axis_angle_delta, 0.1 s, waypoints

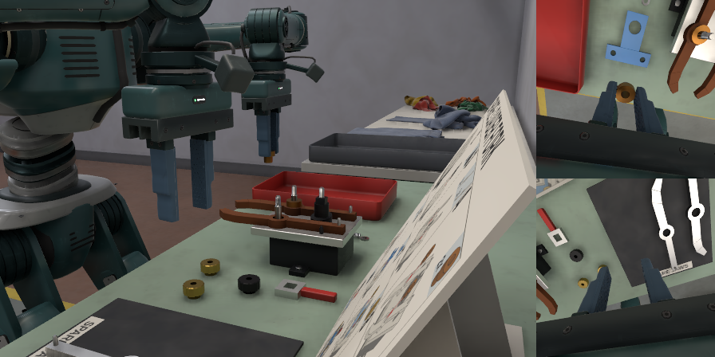R 453 -267 152, -1 0 -100, -16 -99 0, 41. L 381 110 141, 1 0 -100, -1 -100 0, 24. Base. Camera 727 -672 294, -40 89 -24, 92 40 -2

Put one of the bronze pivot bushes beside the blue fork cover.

right position: 0.0 0.1 0.0; rotation: 0.48 -0.49 0.73 0.6
left position: -1.5 2.9 -6.9; rotation: 0.24 0.70 0.67 0.8; gripper: 1.4
base: -0.1 -0.1 0.0
